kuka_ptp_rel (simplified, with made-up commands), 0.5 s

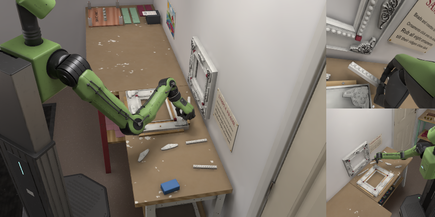R joints 14 37 91 -98 77, 473 -510 81, 1 2 -100, 12 -99 -2, 3, tips 18 34 106, 18 59 108, 7 45 63, -10 42 56. Torso joints 726. Base. Camera -659 -995 1171, 67 37 -64, 50 -86 3

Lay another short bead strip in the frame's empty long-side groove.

PTP_REL {A1 -1.84, A2 -3.28, A3 4.25, A4 8.22, A5 -14.93}
GRIP(0.0)
